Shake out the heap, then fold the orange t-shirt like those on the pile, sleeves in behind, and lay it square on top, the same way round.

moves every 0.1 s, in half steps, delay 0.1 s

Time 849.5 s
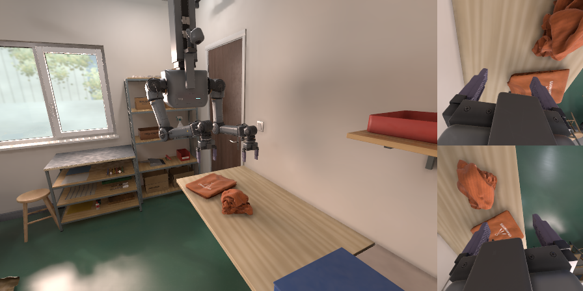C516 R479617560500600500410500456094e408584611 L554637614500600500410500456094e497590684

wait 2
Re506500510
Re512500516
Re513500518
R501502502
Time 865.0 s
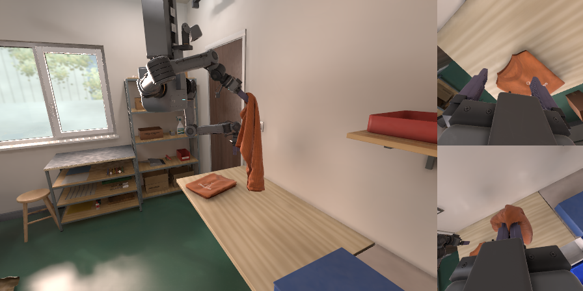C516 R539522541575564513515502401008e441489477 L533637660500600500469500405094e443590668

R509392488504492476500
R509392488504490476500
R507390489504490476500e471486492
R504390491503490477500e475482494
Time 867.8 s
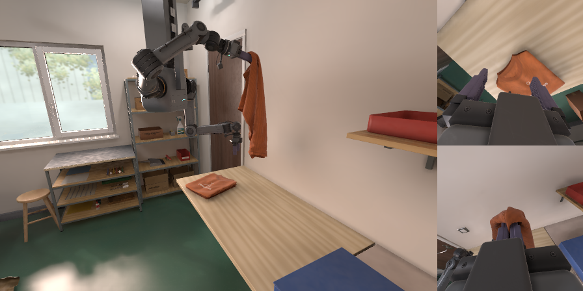C516 R541474536590535528529500404008e430483474 L533637660500600500469500405094e443590668

hold
hold
hold
hold
hold
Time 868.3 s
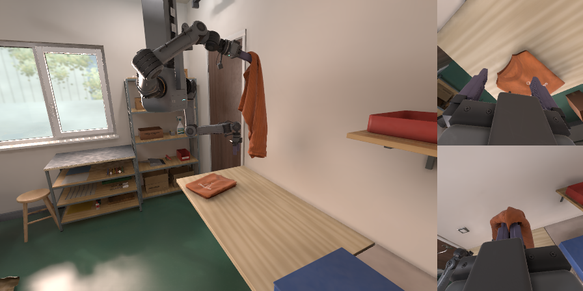C516 R541474536590535528529500404008e430483474 L533637660500600500469500405094e443590668

hold
hold
hold
hold
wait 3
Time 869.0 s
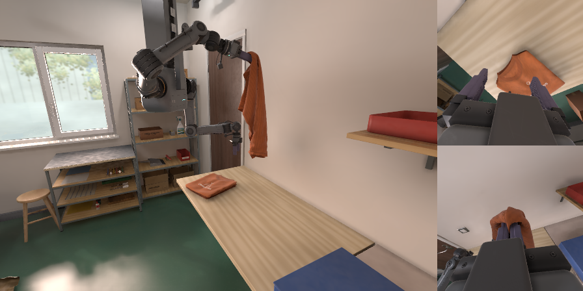C516 R541474536590535528529500404008e430483474 L533637660500600500469500405094e443590668

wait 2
R502624503
R503710505498498501500e465596470
R499554510499496503500e494518494
R500360507499496503500e530432522
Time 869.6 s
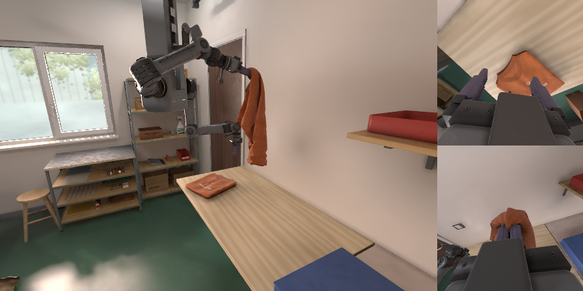C516 R542497537589535528530500405008e426494470 L532637660500600500469500405094e443590668

R502468503e511482507
R501682506499498506500e476578480
R498602508500496504500e489540490
R499380506498496501500e523440519
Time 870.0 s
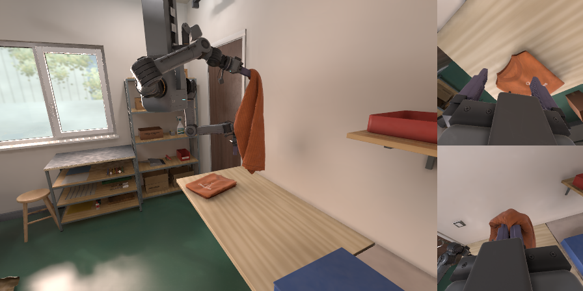C516 R542500538588538530532500405008e427494471 L532637660500600500469500405094e443590668

R504428502498496501500e515466509
R501660506e484566486
R498642508500498504500
R497412507499496503500
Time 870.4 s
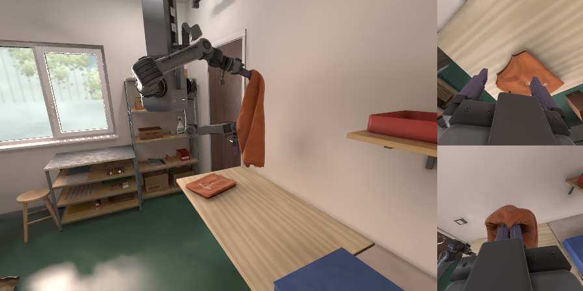C516 R543503540586539532535499406008e428495471 L533637660500600500469500405094e443590668

R502392503498496504500
R500594507e493534493
R498678508500498504500e478572483
R495598503e482542490
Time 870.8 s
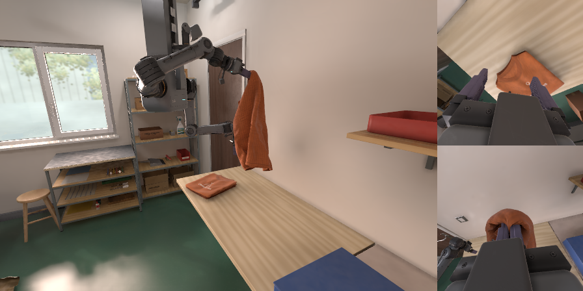C516 R543502541585542533537499407008e430494471 L533637660500600500469500405094e443590668

R501522497e493510497
hold
R498504501
hold
